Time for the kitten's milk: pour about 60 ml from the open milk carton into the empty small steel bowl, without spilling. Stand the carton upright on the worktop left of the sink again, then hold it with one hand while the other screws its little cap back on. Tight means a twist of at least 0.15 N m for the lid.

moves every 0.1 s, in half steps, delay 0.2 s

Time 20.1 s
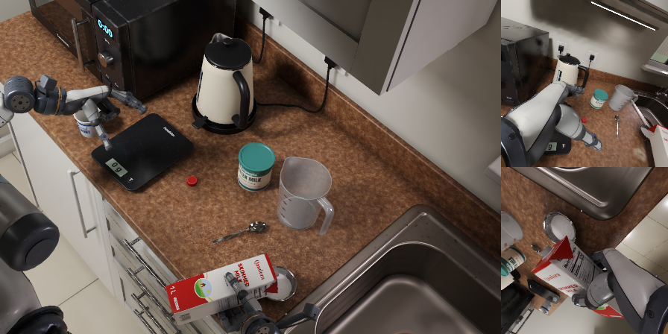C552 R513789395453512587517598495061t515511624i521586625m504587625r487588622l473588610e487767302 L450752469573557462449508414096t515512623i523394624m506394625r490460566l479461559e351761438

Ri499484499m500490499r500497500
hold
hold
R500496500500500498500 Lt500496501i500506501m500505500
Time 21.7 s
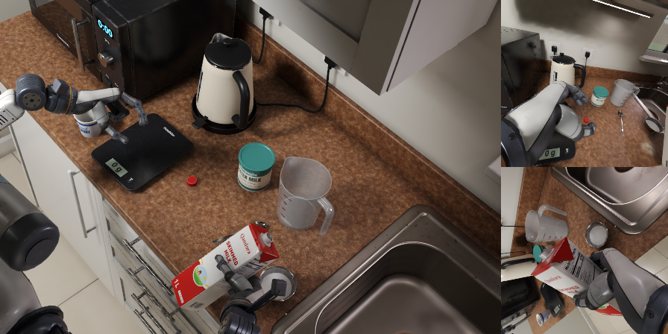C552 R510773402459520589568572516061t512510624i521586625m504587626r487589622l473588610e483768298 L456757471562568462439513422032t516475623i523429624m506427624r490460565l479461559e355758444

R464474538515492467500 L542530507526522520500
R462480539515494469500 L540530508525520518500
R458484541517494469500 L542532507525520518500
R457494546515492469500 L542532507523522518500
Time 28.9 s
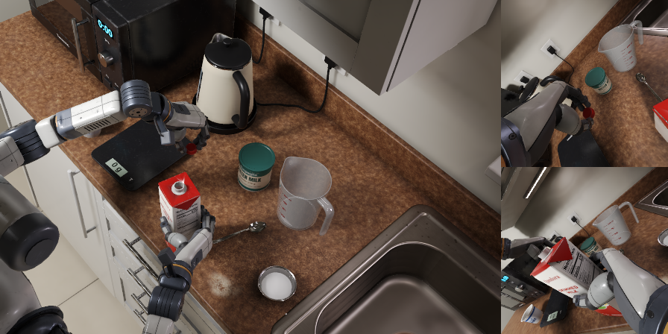C552 R484778431459520589591501542061t512510624i521585625m505586626r487589622l473588610e464783314 L485765471504600503418504444020t515471625i524436625m506436625r490459557l478459551e403748453

Rt501525497m499491499r500497500 L497426472498466502500
L499438472500464500500
L499454468500464500500e539466492
L498466464498464502500e537466490
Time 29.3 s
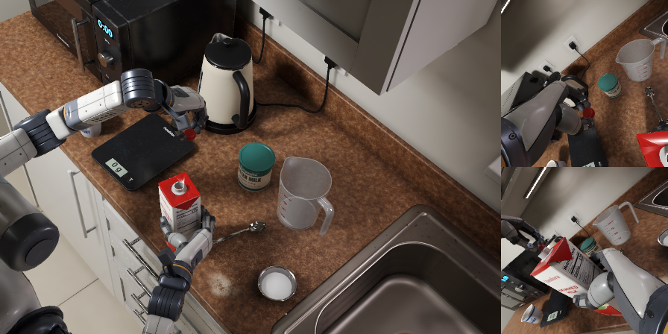C552 R484778431459520589591500542061t513510624i521585625m504586626r487588622l473588610e464783314 L485748465503600503436504423020t515471625i524436625m506436625r490457556l478459551e413740452

L498480462498464502500e520452501
L499490460500464500500e502424514
L497500460500464500500e500408512
Re498500502 L497506460498464500500e504412501
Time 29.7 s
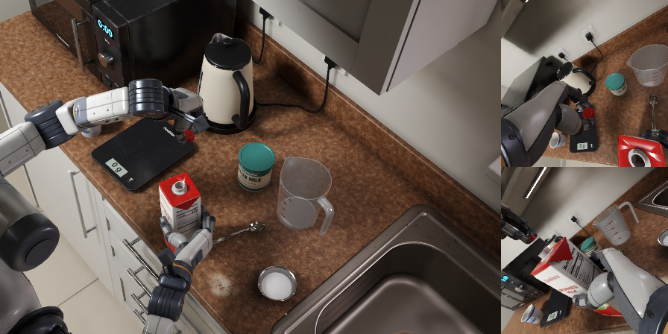C552 R484779431459520589591500542061t513510624i521585625m504586626r487588622l473588610e464784314 L485742457502600504459504409020t515471625i524436625m506436625r490457556l478459551e418728452

L497508460498464500500e511420490
L497508456498462500500e521426478
L497506458498462500500e526440471
L497506458498464500500e529444465
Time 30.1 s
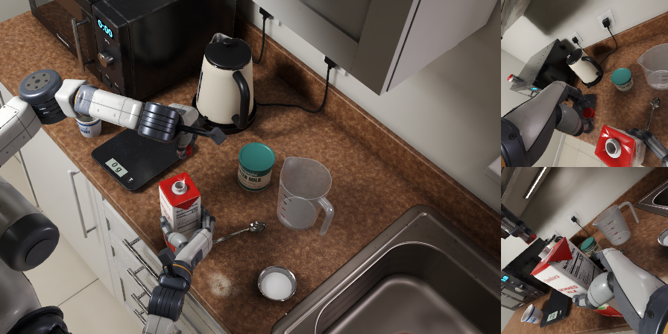C552 R484779431459520589591501542061t513510624i521585625m504586626r487588622l473588610e464784314 L484744448500600504486504401020t515471625i524436625m506436625r490457556l478459551e420710450

L497508458498464500500e528448461
L497508458500464500500e528456459
L498504462500468500500e526468461
L499504470500472500500e519478468
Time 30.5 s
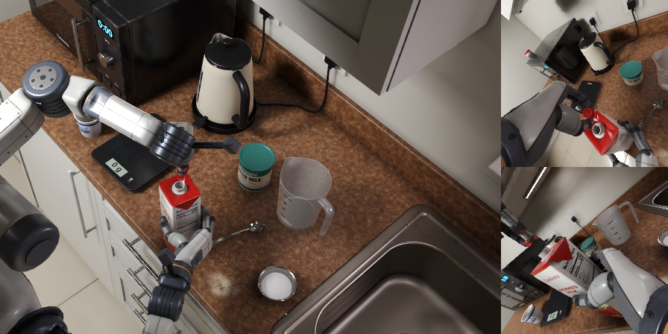C552 R484778431459520589591501542061t513510624i521585625m504586626r487588622l473588610e464784314 L483745438499600504515504401020t515471625i524436625m506436625r490457556l478459551e427699442

L498504478500480500500e514484475
L498502486498490500500e508490487
L499502494498496500500
hold
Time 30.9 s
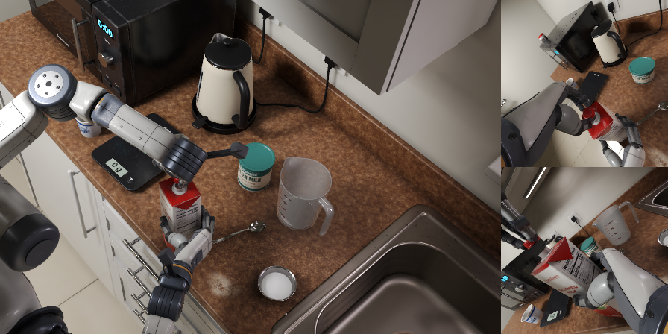C552 R484779431459520589591501542061t513510624i521585625m504586626r487588622l473588610e464784314 L483746433499600504530504405020t515471625i524436625m506436625r490457556l478459551e430695437

hold
hold
L500502500504500501500
L501506496509500503500
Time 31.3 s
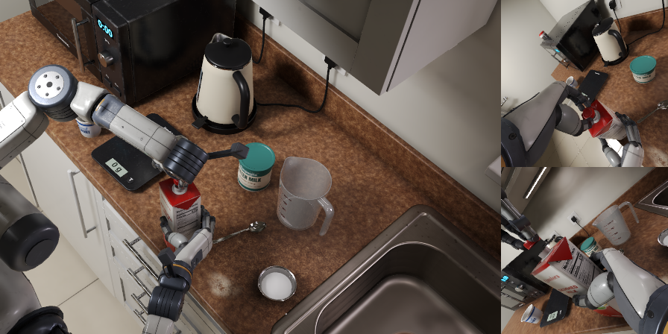C552 R484779431459520589591501542061t513510624i521585625m504586626r487588622l473588610e464784314 L483746433499600504530504405020t515471625i524436625m506436625r490457556l478459551e430695436

L501510492515500506500e514490475
L501514492521500507500e519486467
L501512494519500505500e516492473
L499508496511500504500e511498482
